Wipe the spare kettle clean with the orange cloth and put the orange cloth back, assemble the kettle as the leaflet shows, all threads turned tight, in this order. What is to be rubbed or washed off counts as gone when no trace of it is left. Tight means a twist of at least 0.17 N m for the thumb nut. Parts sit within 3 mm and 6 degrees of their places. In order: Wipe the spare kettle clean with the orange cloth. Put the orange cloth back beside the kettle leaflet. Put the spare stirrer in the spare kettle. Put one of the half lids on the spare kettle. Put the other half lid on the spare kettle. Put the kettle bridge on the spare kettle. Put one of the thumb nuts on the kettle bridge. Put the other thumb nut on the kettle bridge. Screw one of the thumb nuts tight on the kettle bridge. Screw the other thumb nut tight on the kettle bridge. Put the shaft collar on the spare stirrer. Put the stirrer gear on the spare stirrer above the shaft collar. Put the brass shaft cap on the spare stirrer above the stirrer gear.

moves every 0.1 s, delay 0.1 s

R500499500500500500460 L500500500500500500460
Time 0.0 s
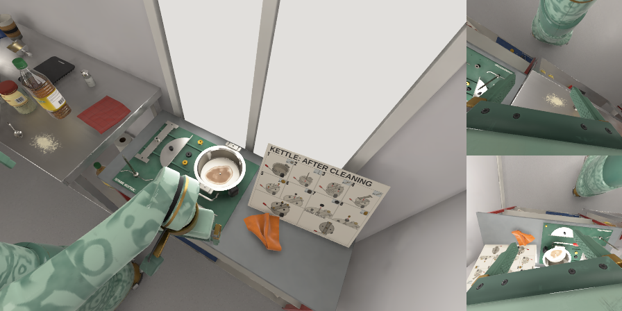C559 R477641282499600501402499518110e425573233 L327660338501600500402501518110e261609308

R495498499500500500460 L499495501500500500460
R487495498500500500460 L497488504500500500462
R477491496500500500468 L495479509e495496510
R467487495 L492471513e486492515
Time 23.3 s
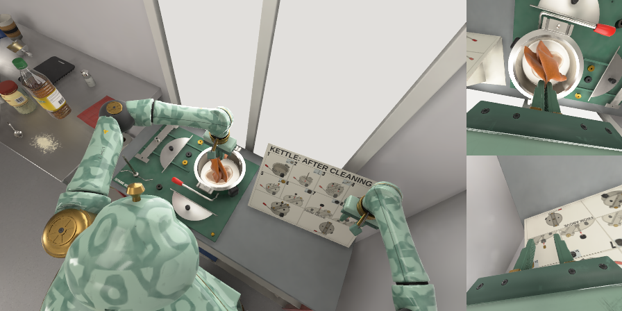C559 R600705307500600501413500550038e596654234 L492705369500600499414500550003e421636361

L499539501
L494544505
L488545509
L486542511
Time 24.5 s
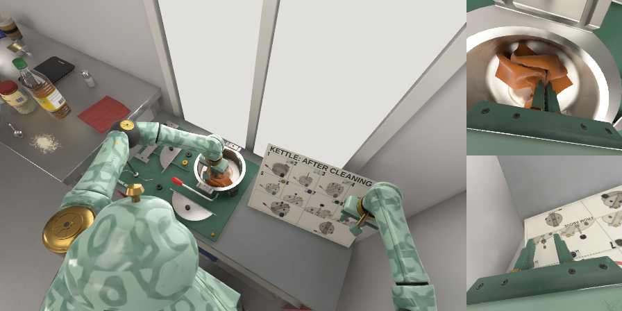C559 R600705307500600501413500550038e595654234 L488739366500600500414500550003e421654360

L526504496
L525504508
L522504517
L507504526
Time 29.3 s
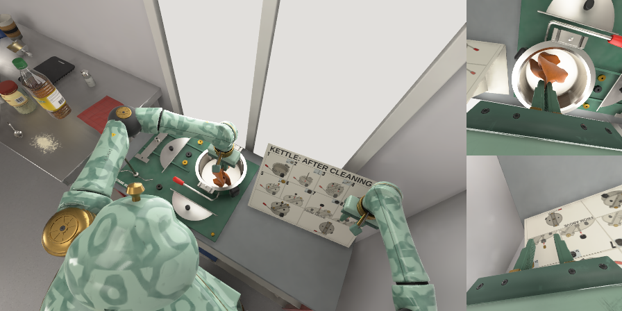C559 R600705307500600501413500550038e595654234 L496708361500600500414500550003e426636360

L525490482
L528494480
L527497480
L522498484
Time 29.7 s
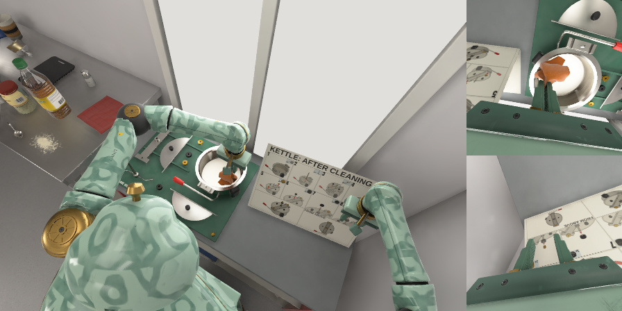C559 R600705307500600501413500550038e595654234 L508704352499600500414500550003e437634357

L515499489
L507499494
hold
hold
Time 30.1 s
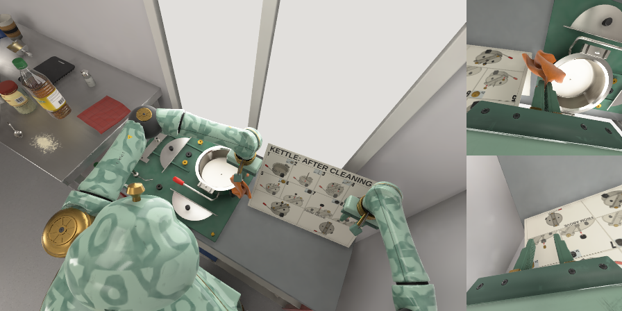C559 R600705307500600501413500550038e595654234 L513704349500600500414500550003e441634356

hold
hold
hold
hold
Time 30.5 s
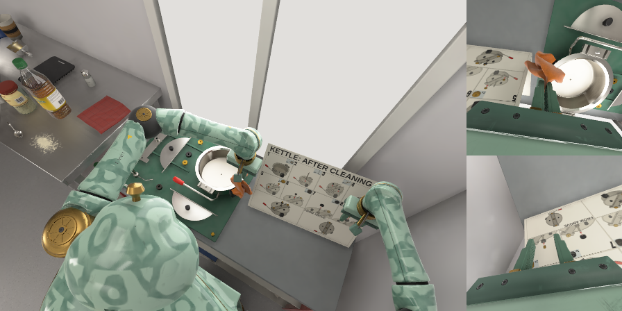C559 R600705307500600501413500550038e595654234 L513704349500600500414500550003e441634356

hold
hold
hold
hold
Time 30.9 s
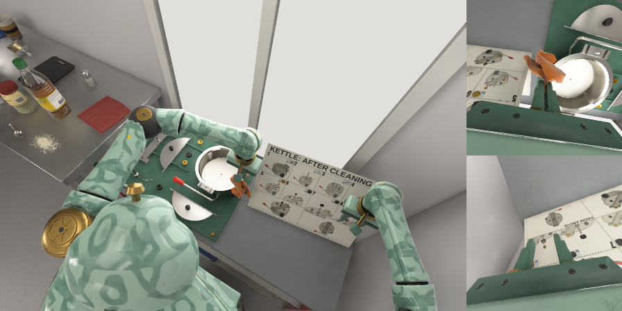C559 R600705307500600501413500550038e595654234 L513704349500600500414500550003e441634356

hold
hold
hold
hold
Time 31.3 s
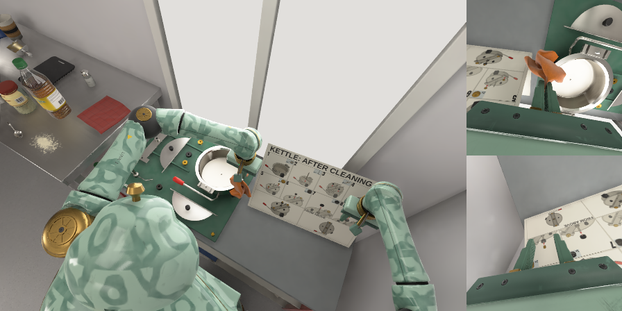C559 R600705307500600501413500550038e595654234 L513704349500600500414500550003e441634356

hold
hold
hold
hold
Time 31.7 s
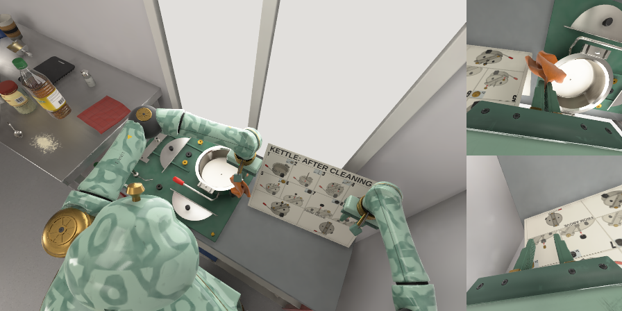C559 R600705307500600501413500550038e595654234 L513704349500600500414500550003e441634356

hold
hold
hold
hold
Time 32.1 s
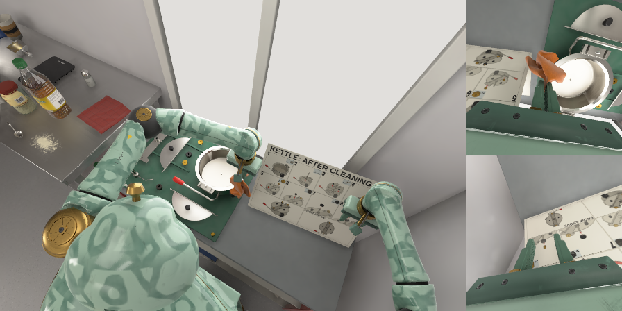C559 R600705307500600501413500550038e595654234 L513704349500600500414500550003e441634356

hold
hold
hold
hold
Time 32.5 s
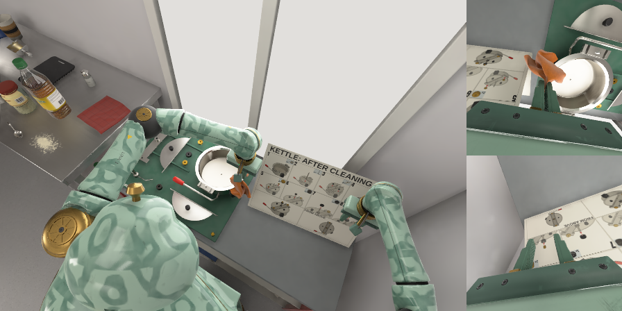C559 R600705307500600501413500550038e595654234 L513704349500600500414500550003e441634356

hold
hold
hold
hold
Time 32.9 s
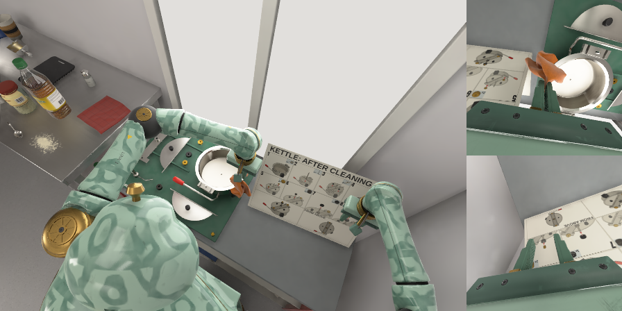C559 R600705307500600501413500550038e595654234 L513704349500600500414500550003e441634356

L504501492
L509504483
L514507473
L519509466
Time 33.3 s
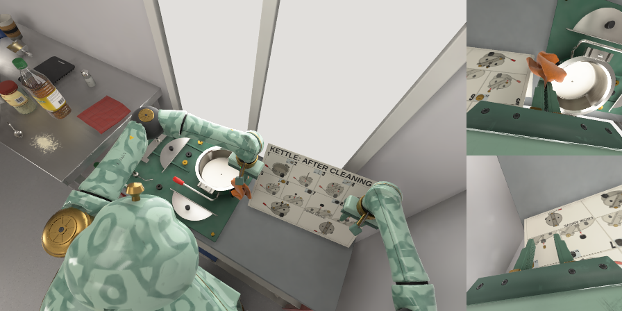C559 R600705307500600501413500550038e595654234 L515705344500600500414500550003e446634354

L523514462
L525519459
L525525459
L523529462
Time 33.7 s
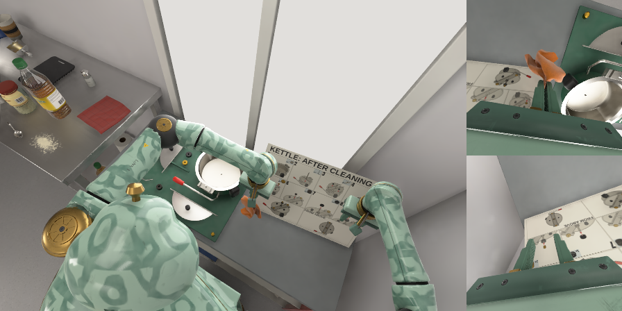C559 R600705307500600501413500550038e595654234 L525713327499600500414500550003e460639346

L519533469
L515536477
L508539487
L502539495
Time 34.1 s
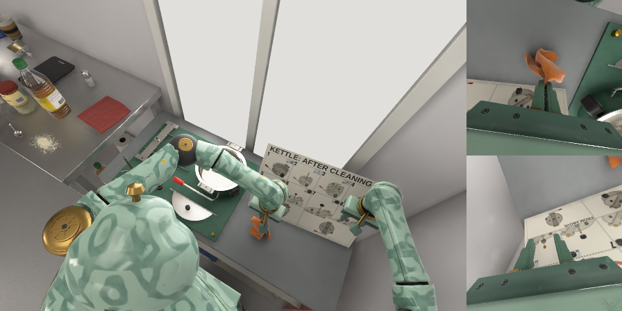C559 R600705307500600501413500550038e595654234 L533728314499600499414500550003e469650338

L500533500
L499526501
L499518501
L500511500
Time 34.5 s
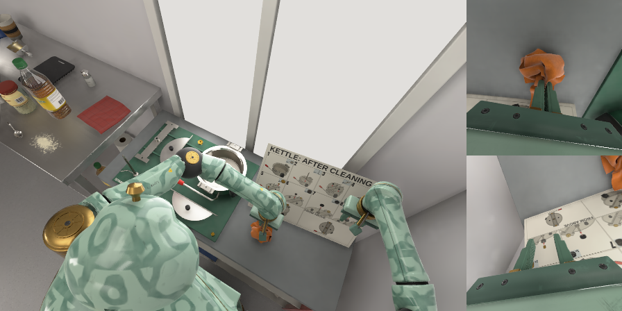C559 R600705307500600501413500550038e595654234 L533742314500600499414500550003e470659336

L500505500
hold
hold
L499500500500500500537
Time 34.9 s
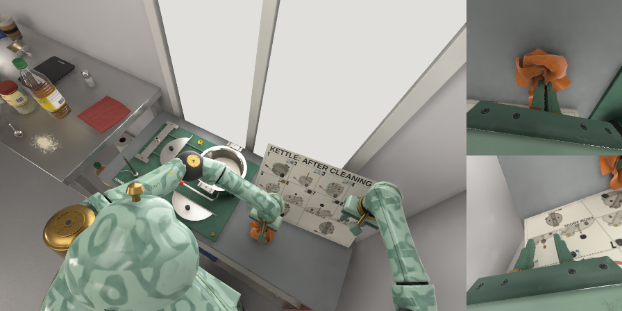C559 R600705307500600501413500550038e595654234 L533744314500600499414500550003e470660336

hold
hold
L500499500
L500499500501500500516
